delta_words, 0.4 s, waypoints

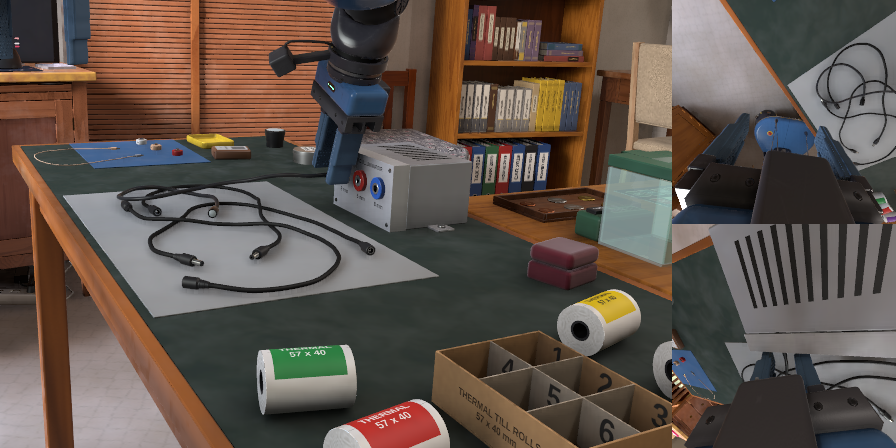R 3 195 958, -17 94 30, 44 34 -83, 30. L -347 71 950, 0 100 0, 95 0 -30, 94. Camera 251, 1 27 96, 100 -4 0

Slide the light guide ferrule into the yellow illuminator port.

R left 13 up 51 near 16 tipaway 0 L right 0
